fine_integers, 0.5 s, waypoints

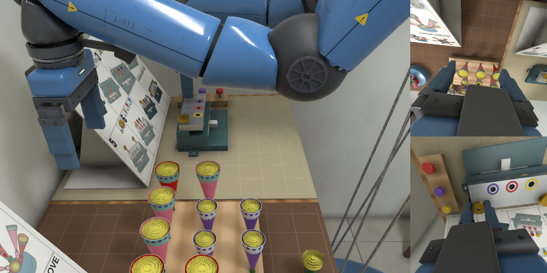R 531 -301 876, 0 0 -100, -13 99 0, 26. L 596 187 1039, 0 0 -100, 0 -100 0, 94. Base. Camera 343 629 1343, 13 -83 -55, -99 -12 -5
53139,-30133,87587,-2049,31327,54,2616,59582,18680,103928,-31412,-1,13,9400,0,0,0

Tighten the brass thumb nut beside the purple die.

53136,-30085,87677,-2066,31328,55,4116,59541,18670,103972,-31413,-3,-1,9400,42,-21,-2
